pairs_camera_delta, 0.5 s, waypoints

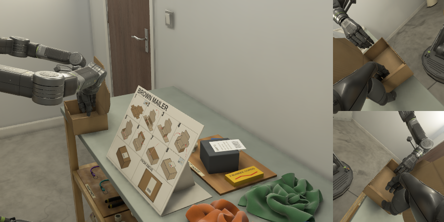R -340 2 1661, 0 92 40, -49 -35 80, 30, tips 15 24 124, 21 69 125, 4 69 125, -12 70 122, -28 72 109. L -411 -24 1881, 1 92 39, -32 -37 87, 41, tips 15 -19 125, 21 -75 126, 4 -75 126, -12 -76 122, -28 -78 110. Base. Camera 1571, -1 -92 -39

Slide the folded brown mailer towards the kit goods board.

R: position x=-1 y=+36 z=+18 grip=-6 thumb thumb_x=+0 thumb_y=+5 thumb_z=+0 index index_x=+0 index_y=-3 index_z=+0 middle middle_x=+0 middle_y=-1 middle_z=+0 ring ring_x=+0 ring_y=-3 ring_z=+0 little little_x=+0 little_y=-3 little_z=+0 | L: position x=-13 y=-9 z=-8 rotation rx=+0.0 ry=+2.3 rz=+1.1 grip=-13 thumb thumb_x=+0 thumb_y=-7 thumb_z=+0 index index_x=+0 index_y=+8 index_z=+0 middle middle_x=+0 middle_y=+7 middle_z=+0 ring ring_x=+0 ring_y=+7 ring_z=+0 little little_x=+0 little_y=+9 little_z=+0 | base forward=+0 left=+0 turn_left=+0.0
